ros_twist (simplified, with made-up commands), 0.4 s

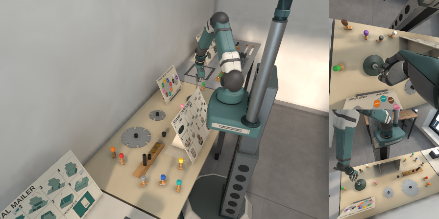R 315 -465 217, 39 -46 -80, -52 61 -60, 3, tips 12 38 123, 24 54 124, 6 58 124. Base. Camera 59 1140 1139, 24 -76 -61, -95 -31 1

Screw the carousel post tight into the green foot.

twist: {linear: {x: 0.000, y: 0.000, z: 0.000}, angular: {x: 0.00, y: 0.00, z: 0.00}}
gripper: {position: 0.028}
thumb: {thumb_x: -0.003, thumb_y: -0.054, thumb_z: 0.008}
index: {index_x: 0.005, index_y: 0.046, index_z: 0.006}
middle: {middle_x: 0.002, middle_y: 0.037, middle_z: 0.007}
cmd_vel: {linear: {x: 0.000, y: 0.000}, angular: {z: 0.000}}
